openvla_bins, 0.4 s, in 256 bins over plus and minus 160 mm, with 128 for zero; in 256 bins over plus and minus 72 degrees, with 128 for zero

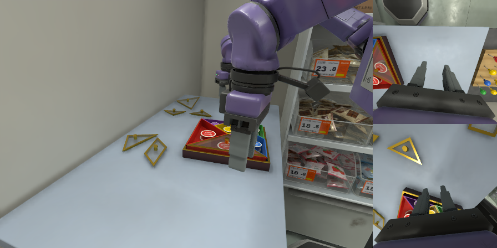R 166 -97 865, -2 92 40, 96 -10 27, 30. L 100 58 374, -1 92 40, -52 34 -79, 41. Base. Camera 355, 1 -92 -40

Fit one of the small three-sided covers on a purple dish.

128 128 132 128 128 128 80 128 128 128 128 128 128 112 128 128 128
